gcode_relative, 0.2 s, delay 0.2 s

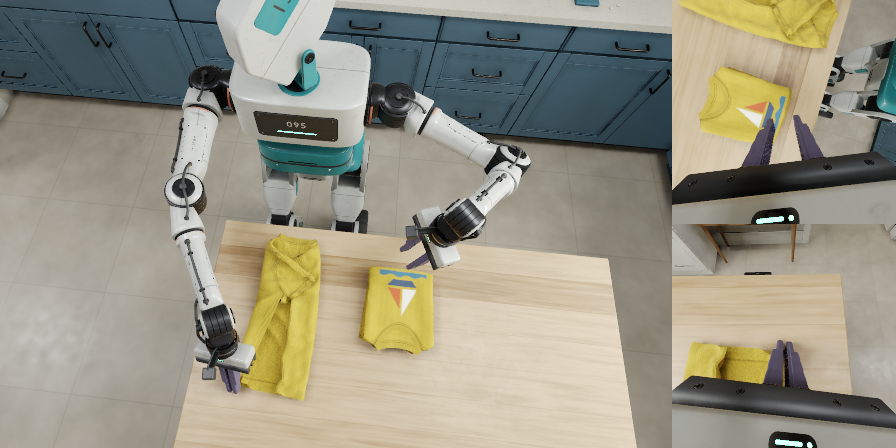R 748 -89 19, 45 3 -89, -12 -99 -10, 5. L 405 310 150, 0 -26 -97, -90 -42 11, 35. Base. Camera 771 170 1155, -40 -5 -92, -11 99 0

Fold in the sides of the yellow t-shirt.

T1 G91 G1 X-0.7 Y9.6 Z7.1 A-0.2 B-0.3 C0.5 S5.6
